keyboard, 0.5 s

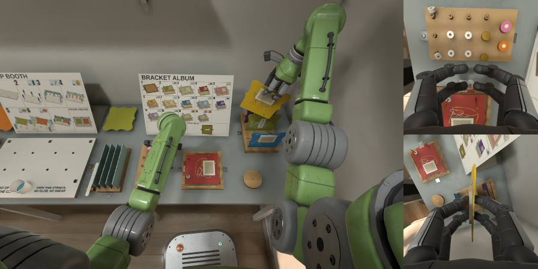R 248 478 492, -20 98 7, 31 0 95, 2, tips 18 -7 146, 18 11 146, -18 9 146, -18 -9 146. L -152 727 345, -22 98 0, 0 0 100, 8, tips 18 12 131, 18 -12 130, -18 -13 131, -18 12 131. Base. Head -5 57. Camera 797, 0 84 54, 100 0 0

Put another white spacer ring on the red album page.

R> x2 L> d33 r2 w16 middle 0 1 -1
